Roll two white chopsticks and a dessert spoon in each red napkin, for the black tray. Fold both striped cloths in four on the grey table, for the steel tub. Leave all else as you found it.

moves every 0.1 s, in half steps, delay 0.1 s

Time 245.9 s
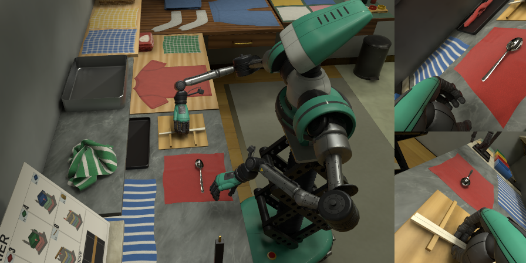C542 R487802582500600500513500401014t515533624i521561625m504563625r487561622l473562609e561738631 L527785471498600500599502488031t515476625i521431626m504430625r488430622l472428609e606716401

Rt500501500i500499500m500498500
Rt500501500i500501500m500500501
Rt500504499i500499500m501500500r500498500l500498500
Rt501509497i500496499m500498499r500501500l499500500
Rt501510497i500495499r500498500l500499500
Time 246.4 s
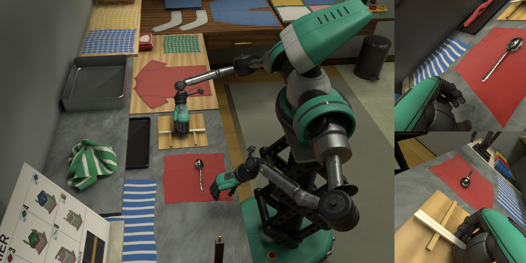C542 R487802582500600500513500401011t515535623i521561625m504562625r487559622l473560609e561738631 L527785471498600500599502488031t515476625i521431626m504430625r488430622l472428609e606716401

Rt500508498r500498500l500499500
Ri499495498
Ri499494498r500498499
Rm500498500r500498499l500499500
hold
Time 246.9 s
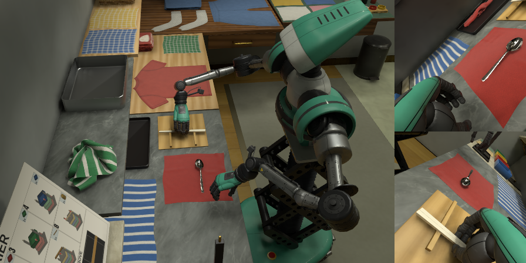C542 R487802582500600500513500401009t515537623i521561625m504560624r487558622l473559609e561738631 L527785471498600500599502488031t515476625i521431626m504430625r488430622l472428609e606716401

Rt500508498
Rl500499500
hold
Rt500505498i500495499r500499500
Rt500508497i500494499
